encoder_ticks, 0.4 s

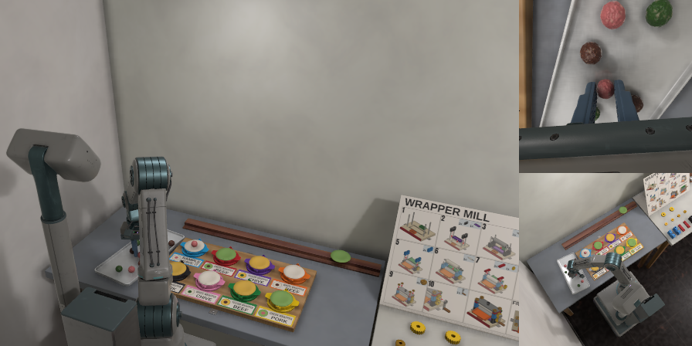R joints -25 20 18 117 -9 44 28, 390 273 28, 0 0 -100, -34 94 0, 21. Torso joints 480. Base. Camera -743 -559 1071, 84 29 -46, 34 -94 3
1769,2271,2250,3384,1950,2553,2362,21,480,0,0,2048

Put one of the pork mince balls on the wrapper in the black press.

1825,2167,2255,3409,1998,2624,2279,20,480,0,0,2048
